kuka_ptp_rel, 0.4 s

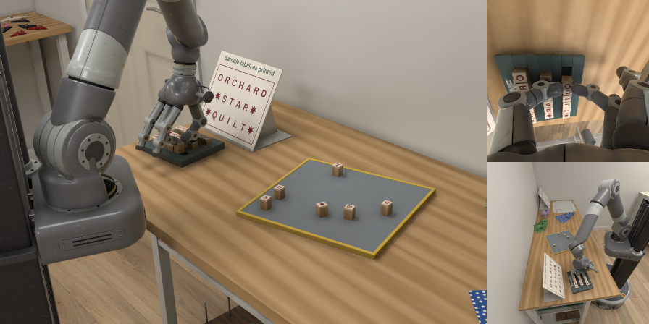R joints -30 29 27 110 -26 65 -165, 320 373 46, -19 -10 -98, -86 -45 22, 12, tips 0 -20 158, 30 95 176, 0 15 161, -30 99 175. Torso joints 679. Base. Camera 45 -1201 748, 24 87 -44, 95 -30 -5

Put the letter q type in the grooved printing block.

PTP_REL {A1 -0.95, A2 -2.99, A3 -0.24, A4 4.75, A5 0.33, A6 -8.30, A7 5.24}
GRIP(0.0)
SET_thumb({thumb_x 0.0, thumb_y 1.6, thumb_z 0.1})
SET_ring({ring_x 0.0, ring_y -0.9, ring_z -0.1})
